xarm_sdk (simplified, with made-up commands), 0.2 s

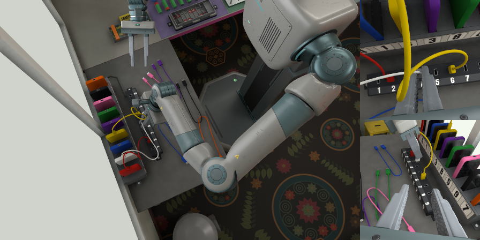R 525 -193 187, 36 74 -57, 90 -44 0, 43. L 611 24 97, 42 -1 -91, -2 -100 0, 8. Base. Camera 609 388 1226, -12 -27 -96, -91 42 0
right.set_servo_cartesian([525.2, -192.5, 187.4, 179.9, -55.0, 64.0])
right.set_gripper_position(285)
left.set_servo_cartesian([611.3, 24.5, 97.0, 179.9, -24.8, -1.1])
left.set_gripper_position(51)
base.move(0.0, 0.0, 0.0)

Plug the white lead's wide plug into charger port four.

right.set_servo_cartesian([524.7, -192.8, 187.3, 180.0, -55.0, 63.9])
left.set_servo_cartesian([613.3, 24.6, 96.2, 179.8, -24.8, -1.1])
left.set_gripper_position(0)
base.move(0.0, 0.1, 0.0)
